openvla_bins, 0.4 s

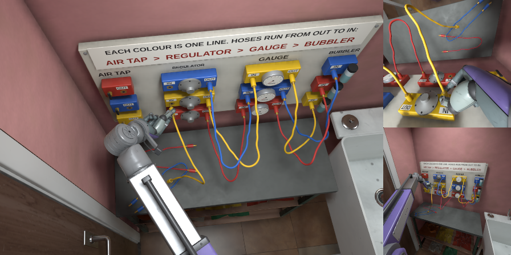R -62 -42 1044, 64 -65 42, -17 41 89, 0, tips 15 35 122, 17 58 122, 7 33 70, -8 29 64, -17 31 56. Base. Camera 1277, 0 -40 -92

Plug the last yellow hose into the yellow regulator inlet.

127 125 129 128 128 128 2 127 125 130 128 131 129 128 128 128 128 128 128 128 128 128 128 128 128
